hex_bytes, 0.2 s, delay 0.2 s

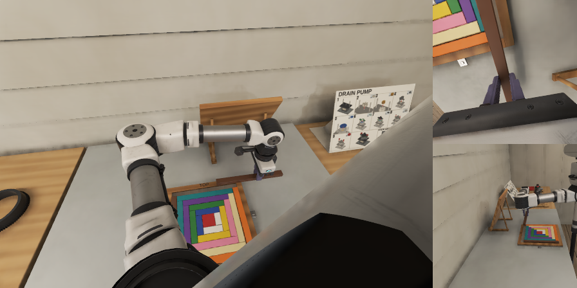R 160 572 374, 1 100 0, -15 0 99, 21. Base. Camera 657, 0 73 68, 100 0 0

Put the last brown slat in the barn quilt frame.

A4B8288287FB7F7801E4B800800800
